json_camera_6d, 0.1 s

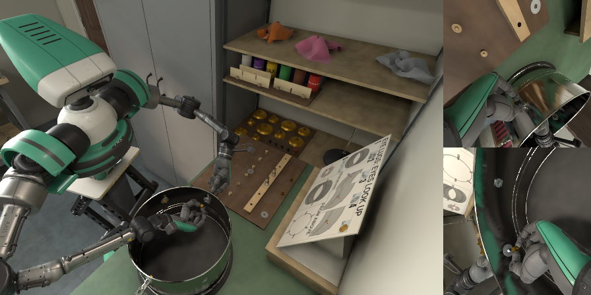R -69 201 847, 49 -59 65, 52 79 33, 3, tips 17 34 106, 19 57 108, 6 45 63, -10 43 56, -22 42 51. L -29 161 883, -49 59 -64, -19 -79 -58, 0, tips 15 -39 124, 16 -55 126, 6 -45 64, -10 -42 57, -22 -42 51. Base. Camera 833, 0 -73 -68
{"right": {"position": [-0.069, 0.201, 0.847], "rotation": [0.704, -0.175, -0.688, 0.518, 0.789, 0.329], "gripper": 0.003, "thumb": [0.017, 0.034, 0.106], "index": [0.019, 0.057, 0.108], "middle": [0.006, 0.045, 0.063], "ring": [-0.010, 0.043, 0.056], "little": [-0.022, 0.042, 0.051]}, "left": {"position": [-0.029, 0.161, 0.883], "rotation": [0.850, 0.162, -0.501, -0.193, -0.789, -0.583], "gripper": 0.000, "thumb": [0.015, -0.039, 0.124], "index": [0.016, -0.055, 0.126], "middle": [0.006, -0.045, 0.064], "ring": [-0.010, -0.042, 0.057], "little": [-0.022, -0.042, 0.051]}, "base": [0.000, 0.000, 0.000]}

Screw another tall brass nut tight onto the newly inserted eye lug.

{"right": {"position": [-0.062, 0.195, 0.846], "rotation": [0.709, -0.177, -0.683, 0.512, 0.795, 0.325], "gripper": 0.000, "thumb": [0.018, 0.038, 0.104], "index": [0.020, 0.050, 0.103], "middle": [0.006, 0.045, 0.062], "ring": [-0.011, 0.043, 0.056], "little": [-0.021, 0.041, 0.051]}, "left": {"position": [-0.029, 0.161, 0.883], "rotation": [0.850, 0.162, -0.501, -0.193, -0.790, -0.582], "gripper": 0.000, "thumb": [0.016, -0.048, 0.121], "index": [0.017, -0.046, 0.123], "middle": [0.006, -0.044, 0.064], "ring": [-0.011, -0.042, 0.058], "little": [-0.022, -0.042, 0.051]}, "base": [0.000, 0.000, -0.001]}
